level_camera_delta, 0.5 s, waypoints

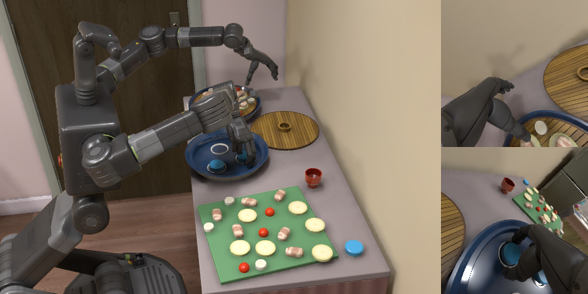R 31 1037 1408, 0 100 0, 42 0 -91, 64, tips 15 8 124, 24 86 125, 7 86 125, -10 41 64, -22 40 57. L 113 946 1768, 0 100 0, -95 0 -31, 96, tips 15 12 123, 21 -106 124, 4 -106 125, -13 -107 122, -28 -104 102. Base. Camera 1063, -3 58 81, 100 5 0

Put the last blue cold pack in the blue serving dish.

R520460470500500500501t500500500i500500500m500500500r500500502l501500502 L500501500500500500500 B500500500
